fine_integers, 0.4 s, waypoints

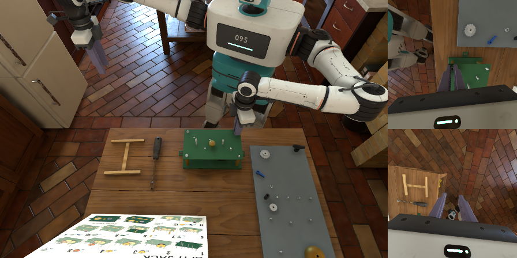R 450 -441 280, 0 0 -100, -88 -48 0, 40. L 360 111 99, 0 0 -100, 80 60 0, 9. Base. Camera 844 210 812, -47 -30 -83, -49 87 -3
45021,-44138,27959,-26973,16084,-3,3994,36031,11116,9855,-14022,-28091,70,906,0,0,0

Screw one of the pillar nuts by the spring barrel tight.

44998,-44133,27972,-26974,16085,1,3994,36020,11094,9872,-12832,-28655,57,2406,-1,-2,0
